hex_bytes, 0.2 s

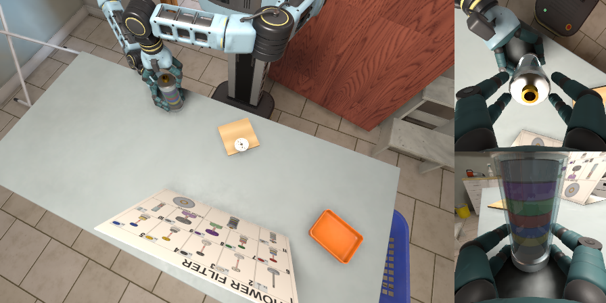R -208 693 489, 65 17 -75, -76 0 -65, 51, tips 19 -33 130, 19 35 131, -19 36 131, -19 -36 131. L -206 579 487, 0 100 0, 100 0 7, 59, tips 19 38 131, 19 -38 131, -19 -38 131, -19 38 131. Base. Camera 725, -1 93 38, 100 1 0

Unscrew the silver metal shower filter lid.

800800800800800800AC48008008008008008008008008008008008008058037FD7FD8017AD7D07FF7D78038008248008008248008007DB800800800800
